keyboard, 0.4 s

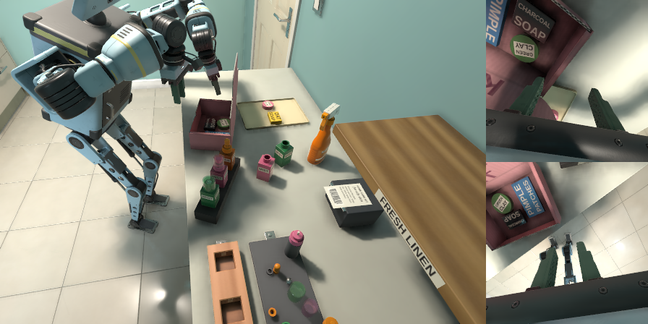R -190 477 756, 0 100 1, -22 1 -98, 30. L -92 594 1027, 21 98 7, -31 0 95, 69. Base. Camera 735, 3 72 70, 100 -4 0

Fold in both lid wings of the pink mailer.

R> d54 r4 s6 i3 e26 j1 x2 L> d29 r27 w34 k5 e30 j2 x40
